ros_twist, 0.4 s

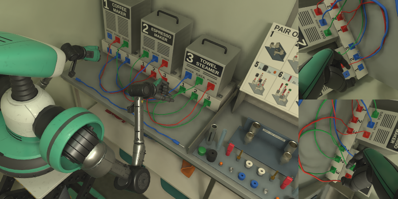R 519 -243 164, 55 -65 -53, 66 73 -21, 13, tips 15 27 124, 15 66 125, 7 44 75, -10 40 66, -22 39 59. L 519 248 162, 53 67 -52, -67 71 22, 13, tips 15 -27 124, 15 -66 125, 7 -44 74, -10 -40 66, -22 -39 60. Base. Camera -222 -646 983, 58 40 -71, 60 -80 4

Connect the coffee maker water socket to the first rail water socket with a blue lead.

right_twist: {linear: {x: -0.077, y: -0.102, z: -0.075}, angular: {x: 0.17, y: -0.11, z: -0.67}}
right_gripper: {position: 0.012}
right_thumb: {thumb_x: 0.000, thumb_y: 0.000, thumb_z: 0.000}
right_index: {index_x: 0.000, index_y: 0.000, index_z: 0.000}
right_middle: {middle_x: 0.000, middle_y: 0.000, middle_z: 0.000}
right_ring: {ring_x: 0.000, ring_y: 0.000, ring_z: 0.000}
right_little: {little_x: 0.000, little_y: 0.000, little_z: 0.000}
left_twist: {linear: {x: -0.077, y: 0.058, z: -0.082}, angular: {x: -0.16, y: -0.14, z: 0.68}}
left_gripper: {position: 0.014}
left_thumb: {thumb_x: 0.000, thumb_y: 0.000, thumb_z: 0.000}
left_index: {index_x: 0.000, index_y: 0.000, index_z: 0.000}
left_middle: {middle_x: 0.000, middle_y: 0.000, middle_z: 0.000}
left_ring: {ring_x: 0.000, ring_y: 0.000, ring_z: 0.000}
left_little: {little_x: 0.000, little_y: 0.000, little_z: 0.000}
cmd_vel: {linear: {x: 0.000, y: 0.000}, angular: {z: 0.000}}
